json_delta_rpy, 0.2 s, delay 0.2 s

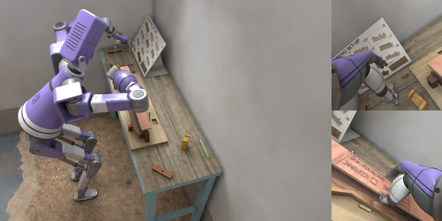R 416 4 912, 0 0 -100, 100 0 0, 50, tips 16 24 124, 23 89 126, 6 89 125, -10 42 56. L 452 407 972, 1 0 -100, -100 1 -1, 93, tips 15 7 124, 23 -101 126, 7 -101 126, -10 -41 66. Base. Camera 109 -1254 2107, 28 64 -72, 94 -33 7

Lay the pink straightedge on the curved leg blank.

{"right": {"position": {"x": -0.7, "y": 0.5, "z": -2.6}, "rotation": {"roll": -0.3, "pitch": 0.4, "yaw": 0.0}, "grip": 0.37}}
